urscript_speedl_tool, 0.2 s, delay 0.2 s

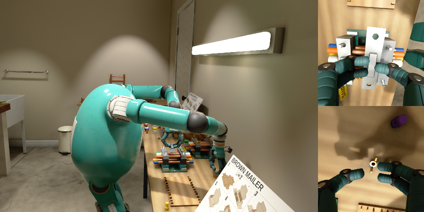R 324 573 1192, -1 100 0, 37 0 -93, 22, tips 0 -20 129, 12 19 130, -12 19 130. L 91 482 1296, 0 100 0, -99 0 -12, 9, tips 0 15 129, 12 -11 130, -12 -12 129. Base. Camera 607, 1 19 98, 100 -3 0

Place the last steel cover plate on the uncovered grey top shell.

speedl(in_tool([0.000, 0.000, 0.000, 0.00, 0.00, 0.00]), a=5) # right
rq_move(211) # right
set_thumb([0.000, 0.000, 0.000]) # right
set_index([0.000, 0.000, 0.000]) # right
set_middle([0.000, 0.000, 0.000]) # right
speedl(in_tool([-0.043, 0.057, 0.007, -0.04, 0.03, -0.07]), a=5) # left
rq_move(255) # left
set_thumb([0.000, 0.000, 0.000]) # left
set_index([0.000, 0.000, 0.000]) # left
set_middle([0.000, 0.000, 0.000]) # left
set_base([0.000, 0.000, 0.00])
